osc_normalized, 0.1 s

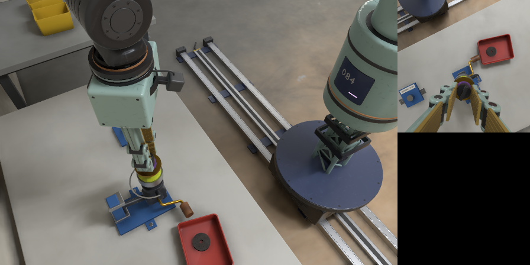R 848 64 1019, 0 0 -100, 54 84 0, 30. Camera 924 438 1582, -28 -53 -80, -88 47 0

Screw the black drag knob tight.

[0.001, 0.002, -0.001, 0.000, 0.000, -0.247, 1.00]
